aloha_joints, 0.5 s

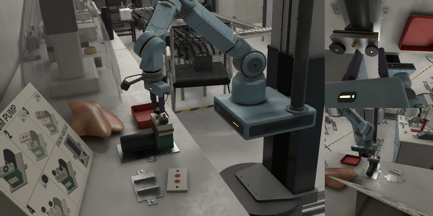R joints 4 44 56 89 -62 81 -160, 540 262 130, 0 -1 -100, 27 -96 1, 40. Torso joints 399. Camera 754 1292 570, -21 -89 -40, -96 26 -8
[0.077, 0.769, 0.974, 1.553, -1.075, 1.407, -2.787, 0.56, 0.399]

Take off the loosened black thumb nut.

[-0.031, 0.654, 0.765, 1.590, -0.853, 1.303, -1.880, 0.56, 0.399]
